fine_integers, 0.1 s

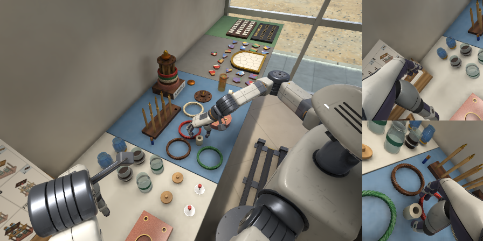R 486 -6 67, 0 0 -100, 78 63 0, 56, tips 15 11 124, 23 82 126, 6 82 125, -10 40 66, -22 39 60. L 411 471 329, 0 0 -100, -100 0 0, 96, tips 15 12 123, 21 -106 124, 4 -106 125, -13 -107 122, -28 -104 102. Base. Camera 122 426 792, 51 -44 -74, -68 -73 -3
48611,-566,6674,13577,28318,10,5574,1516,1137,12430,2339,8207,12562,621,8214,12539,-1006,3996,6642,-2156,3916,5991,41110,47073,32932,-22210,22216,5,9600,1500,1196,12309,2111,-10565,12424,396,-10618,12530,-1256,-10691,12154,-2816,-10436,10223,0,0,0

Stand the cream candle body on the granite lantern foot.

48611,-567,6274,13583,28296,33,4958,1516,1637,12430,2339,7707,12562,621,7714,12539,-1009,4000,6649,-2132,3916,5997,41109,47074,32936,-22206,22218,5,9600,1500,1196,12309,2111,-10564,12424,396,-10618,12530,-1256,-10691,12154,-2815,-10436,10223,-3,9,-1
